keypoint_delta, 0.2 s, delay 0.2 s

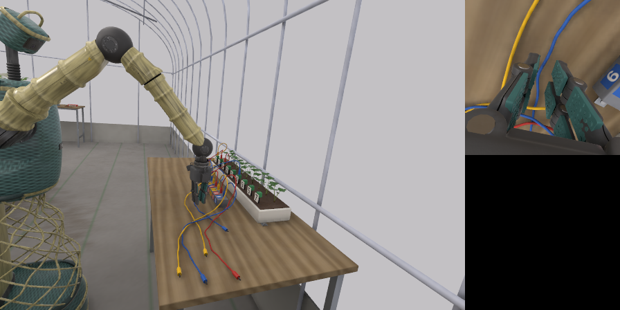R -106 442 998, 0 100 0, 84 0 55, 20. Base. Camera 498, 2 23 97, 100 -10 0

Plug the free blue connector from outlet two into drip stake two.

R503537498498499498504499504 B500500500
